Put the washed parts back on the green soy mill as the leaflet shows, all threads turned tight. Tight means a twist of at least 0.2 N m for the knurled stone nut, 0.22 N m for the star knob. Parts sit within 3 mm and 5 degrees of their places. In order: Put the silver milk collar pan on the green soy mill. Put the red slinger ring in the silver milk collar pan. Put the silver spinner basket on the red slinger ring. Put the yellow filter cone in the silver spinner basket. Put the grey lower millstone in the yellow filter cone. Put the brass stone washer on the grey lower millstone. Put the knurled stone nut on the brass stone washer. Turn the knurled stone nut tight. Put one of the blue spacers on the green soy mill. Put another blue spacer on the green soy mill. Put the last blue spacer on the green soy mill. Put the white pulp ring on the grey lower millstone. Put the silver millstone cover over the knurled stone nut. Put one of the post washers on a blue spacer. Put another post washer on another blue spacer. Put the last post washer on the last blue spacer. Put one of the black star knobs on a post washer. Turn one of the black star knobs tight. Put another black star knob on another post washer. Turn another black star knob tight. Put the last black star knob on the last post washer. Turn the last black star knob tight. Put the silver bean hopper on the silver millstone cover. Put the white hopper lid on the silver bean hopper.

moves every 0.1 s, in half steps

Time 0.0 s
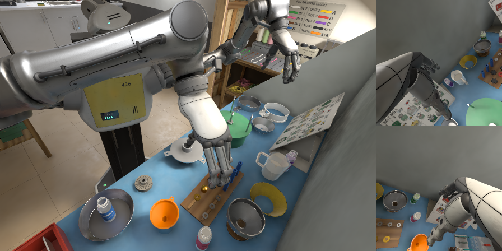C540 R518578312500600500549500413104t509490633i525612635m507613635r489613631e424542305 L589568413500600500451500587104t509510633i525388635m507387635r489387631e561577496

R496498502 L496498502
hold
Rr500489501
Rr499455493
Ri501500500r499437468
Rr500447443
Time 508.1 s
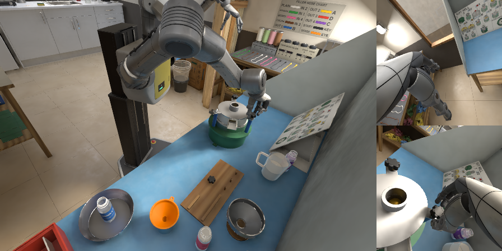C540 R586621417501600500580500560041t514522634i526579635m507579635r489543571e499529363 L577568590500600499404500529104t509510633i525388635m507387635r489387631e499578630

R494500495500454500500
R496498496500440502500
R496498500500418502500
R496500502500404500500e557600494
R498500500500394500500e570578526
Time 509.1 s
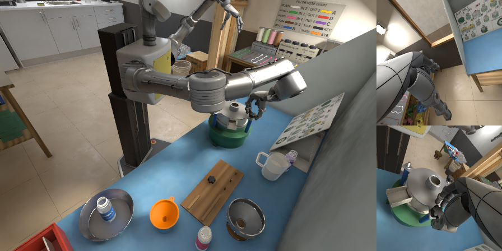C540 R586621417501600501464499593037t514524634i526577635m506578635r489543571e519563361 L578568589500600500404500530104t509510633i525388635m507387635r489387631e499578630

Rt500503500i500496500m500496500
Rt500503500i500496500m500496500
Ri500496500
Rt500503500i500496500m500496500
Rt500503500i500501500m500501500
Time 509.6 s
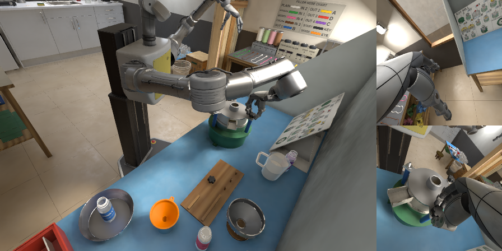C540 R586621417500600500464500593028t515528634i526571636m507573635r489543571e519563361 L577568589500600500404500530104t509510633i525388635m507387635r489387631e499578630

Rt500500501i500501500
Rt500508498i499495499m500496499r500500499
Rt502520494i499488497m500490497r500500497
Rt502527491i498485496m500487496
R496498500500508500500t502525491r500500497
R496498498500530500500t502526491i498485495m499487495r500500497
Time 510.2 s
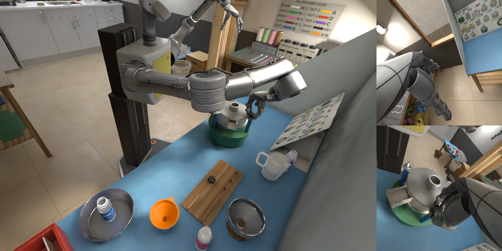C540 R586621417500600500469500595024t515531634i526570635m507571634r489543568e519563361 L578568589500600500404500530104t509510633i525388635m507387635r489387631e499578630

R496498498500558500500t502526491r500500497e463478468
R496498498500586498500t502527490i498484495r500501497
R498498498500602498500t503530489i497483495m500486495r500501497e432440462
R498498496500602498500t503530489r500501497
R498498496500596498500t503530489r500501497e449404511
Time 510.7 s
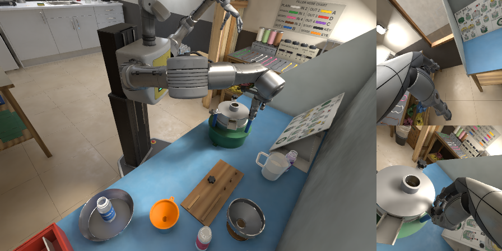C540 R586621417500600499549501587023t515531634i526570636m507571635r489545563e504550353 L577568589500600500404500529104t509510633i525388635m507387635r489387631e499578630

R498498498502576498500t503529489i497483494m499485494
R498498498502558498500t503529489r500501498
R498498496500550498500t503530489r500501498
R496498496498546498500t503530488m500486494r500501499e495424562
R494500497498550500500t503530489e498476520
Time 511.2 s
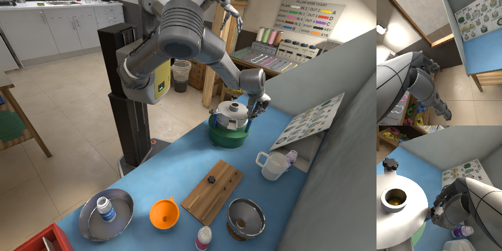C540 R586621417500600499587501550023t515531634i526570635m506571635r489546560e498527365 L577568589500600500404500530104t509510633i525388635m507387635r489387631e499577630

R494500497500564500500t503529489e502540466
R496498496500576498500t502529489e512558459
R496498496500588498500t502529489
R496498496500600500500t502529489e544498541
R498498498498608500500t502529489
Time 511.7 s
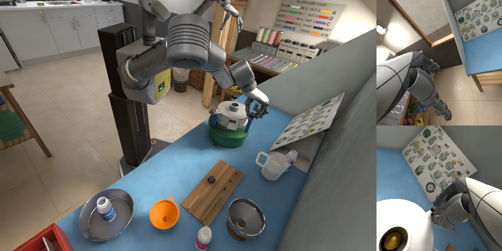C540 R586621417500600501596500472023t515531634i527570635m507571635r489546560e503533363 L577568589500600500404500529104t509510633i525388635m507387635r489387631e499578630

R498498496498612500500t502529489e562472595
R496498496498614500500t502529489
R496498496498614502500t503530489e561486609
R496498496498612502500t503530488
R494498495498612502500t503530489e551504602
